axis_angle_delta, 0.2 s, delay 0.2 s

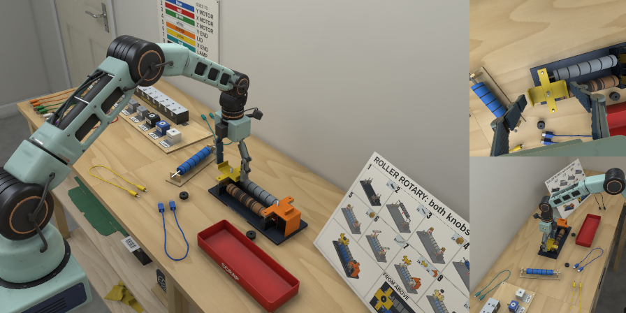R 649 126 89, 0 0 -100, 2 -100 0, 105. Base. Camera -72 -739 888, 54 63 -56, 77 -64 2

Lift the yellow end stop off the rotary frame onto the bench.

gripper: 6.3
base: 0.0 0.0 0.0
